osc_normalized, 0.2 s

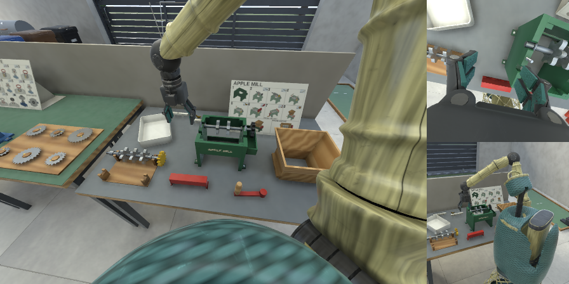R 628 -58 246, 5 -4 -100, -45 -89 2, 85. Base. Head -19 46. Camera 126 -27 601, 66 -23 -72, -32 -95 0

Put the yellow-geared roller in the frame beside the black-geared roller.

[0.030, 0.290, -0.069, -0.008, -0.027, -0.003, -0.52, 0.000, 0.000, 0.000, 0.000, 0.000]
